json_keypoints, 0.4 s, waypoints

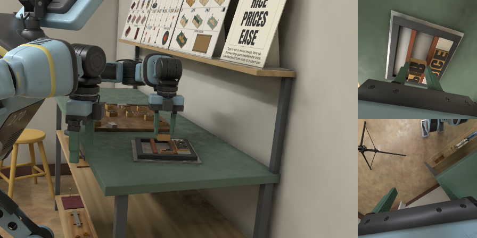R 380 -305 117, 0 0 -100, 0 100 0, 110. L 541 104 75, 0 0 -100, 97 23 0, 41. Base. Camera 625 -1198 410, -3 98 -22, 100 5 8
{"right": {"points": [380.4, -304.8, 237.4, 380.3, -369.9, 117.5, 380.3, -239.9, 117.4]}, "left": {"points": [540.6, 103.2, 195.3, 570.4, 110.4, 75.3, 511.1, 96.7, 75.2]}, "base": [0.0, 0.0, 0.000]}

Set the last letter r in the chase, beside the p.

{"right": {"points": [380.3, -304.7, 237.7, 380.3, -369.7, 117.7, 380.2, -239.7, 117.7]}, "left": {"points": [550.8, 71.3, 186.5, 576.4, 76.3, 66.7, 526.6, 66.1, 66.4]}, "base": [0.1, 0.0, 0.000]}
